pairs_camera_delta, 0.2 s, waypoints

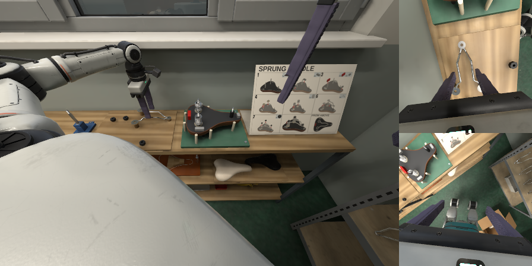R 194 -31 188, 0 69 73, 75 48 -46, 128. L -245 -107 655, 0 67 74, 1 74 -67, 60. Base. Camera 468, 0 -69 -73

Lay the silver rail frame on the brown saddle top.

R: position x=+0 y=+0 z=+0 | L: position x=+1 y=+9 z=+10 rotation rx=-0.1 ry=-0.2 rz=-0.3 | base forward=+0 left=+0 turn_left=+0.0
